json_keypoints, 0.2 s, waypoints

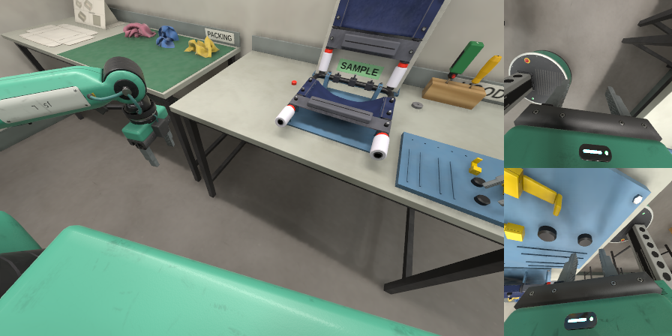R 548 -530 863, -14 56 -82, -96 -27 -1, 42. L 430 368 894, 0 0 -100, 100 -1 0, 72. Base. Head 15 51. Camera 127 19 1291, 61 16 -78, 26 -97 0
{"right": {"points": [565.2, -596.9, 961.1, 578.0, -521.8, 863.3, 517.8, -538.4, 862.6]}, "left": {"points": [429.9, 366.9, 1013.8, 475.9, 367.1, 893.8, 383.9, 367.9, 893.8]}, "base": [0.0, 0.0, 0.000], "head": [0.262, 0.885]}

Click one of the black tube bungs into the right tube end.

{"right": {"points": [567.0, -597.1, 953.0, 578.9, -522.2, 855.0, 518.7, -538.8, 854.9]}, "left": {"points": [429.8, 367.0, 1013.9, 475.8, 367.0, 893.9, 383.8, 367.9, 893.9]}}
